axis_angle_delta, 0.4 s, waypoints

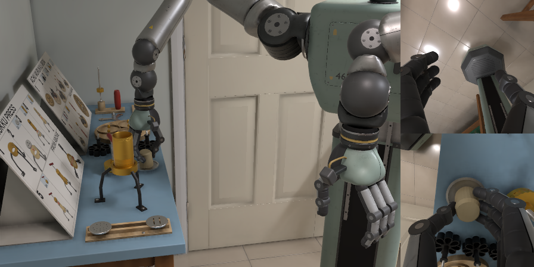R 199 -607 44, 3 -1 -100, 86 -51 3, 26, tips 0 -22 145, 23 18 147, 0 21 147, -23 17 146. L 511 54 175, 0 0 -100, -38 -92 0, 88, tips 0 54 145, 23 -52 147, 0 -52 147, -23 -52 147. Base. Camera 1260 175 620, -81 -45 -36, -48 88 -1

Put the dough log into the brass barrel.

right position: 0.7 0.5 2.7; rotation: 0.16 0.21 0.96 0.3; gripper: 2.2; thumb: 0.0 0.1 0.0; index: 0.0 0.0 0.0; middle: 0.0 -0.2 -0.1; ring: 0.0 0.1 0.0
left position: 0.0 0.0 0.0; gripper: 8.9; thumb: 0.0 0.0 0.0; index: 0.0 -0.1 0.0; middle: 0.0 0.0 0.0; ring: 0.0 0.0 0.0
